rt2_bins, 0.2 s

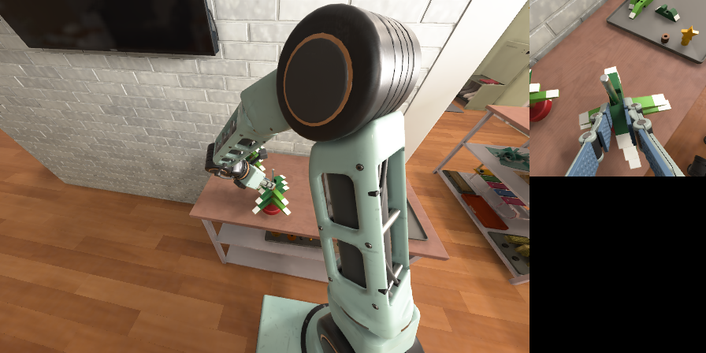R 466 204 179, 49 -40 -78, -63 -78 0, 20. Base. Camera 0 147 687, 70 11 -71, 15 -99 0

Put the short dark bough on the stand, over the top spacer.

0 128 128 128 128 128 128 177 128 128 128
